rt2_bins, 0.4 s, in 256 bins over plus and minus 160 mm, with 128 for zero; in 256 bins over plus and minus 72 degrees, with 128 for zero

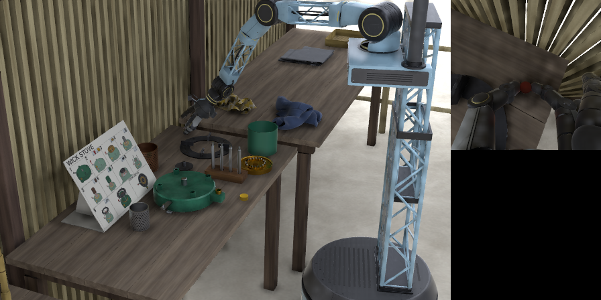R 903 -299 29, 62 11 -78, 17 -99 0, 17, tips 0 -22 175, 30 112 167, 0 18 177, -30 112 167. Base. Camera 246 2767 1420, 14 -89 -43, -99 -15 0

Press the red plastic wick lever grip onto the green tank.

0 128 131 138 128 128 129 252 128 128 128 128 120 133 128 128 128 128 121 132 128 128 128
